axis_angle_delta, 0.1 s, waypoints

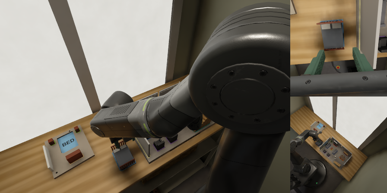R 445 117 157, 5 -1 -100, -6 -100 1, 57. Base. Camera 123 221 731, 60 -38 -70, -55 -84 -2

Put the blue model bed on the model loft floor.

position: -1.1 1.9 -3.8; rotation: 0.08 0.98 -0.16 3.1; gripper: 9.6
base: 0.0 0.0 0.0
